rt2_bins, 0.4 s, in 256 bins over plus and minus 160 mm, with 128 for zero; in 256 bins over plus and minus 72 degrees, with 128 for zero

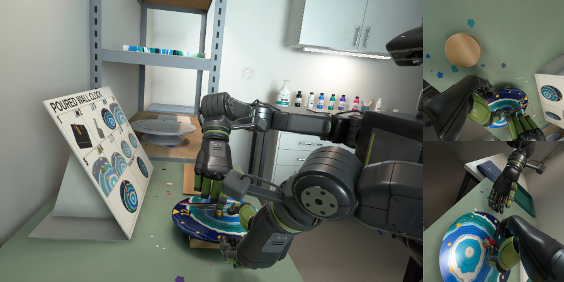R 503 49 904, 2 0 -100, 4 100 0, 10, tips 18 29 106, 17 65 108, 6 43 74, -10 41 64, -22 39 57. L 495 169 926, 24 -94 -25, -10 -28 95, 35, tips 15 -23 124, 21 -72 125, 4 -74 126, -12 -76 122, -27 -80 110. Base. Camera 589 604 1181, -11 -97 -24, -99 9 9

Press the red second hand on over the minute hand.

0 128 128 130 128 128 128 227 128 128 128 128 128 128 128 128 128 128 128 128 128 128 129 128 128 128 128 128 128 162 128 128 128 128 128 128 128 128 128 128 128 128 128 128 128 128 128 128
